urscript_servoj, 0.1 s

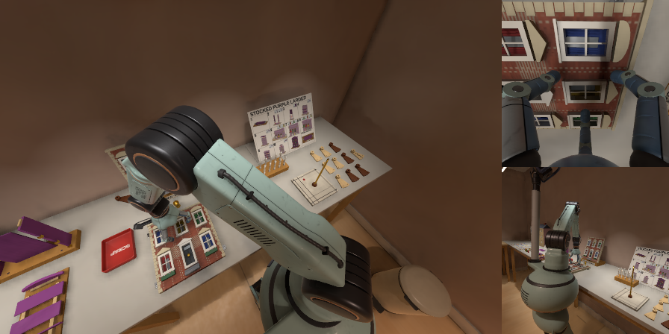R joints -38 45 99 -4 32 72, 405 327 48, 0 1 -100, 86 -50 0, 85, tips 0 -50 147, 43 25 147, -44 25 146. Torso joints 318. Base. Camera 35 173 745, 55 -31 -78, -49 -87 0
servoj([-0.6632, 0.7784, 1.7292, -0.0713, 0.5637, 1.2495])
rq_move(103)
set_thumb([0.000, -0.050, 0.147])
set_index([0.043, 0.025, 0.147])
set_middle([-0.044, 0.025, 0.146])
set_torso([0.318])
set_base([0.000, 0.000, 0.0000])

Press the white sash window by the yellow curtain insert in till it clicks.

servoj([-0.6616, 0.7751, 1.7323, -0.0710, 0.5640, 1.2478])
rq_move(146)
set_thumb([0.000, -0.037, 0.147])
set_index([0.034, 0.019, 0.147])
set_middle([-0.032, 0.019, 0.146])
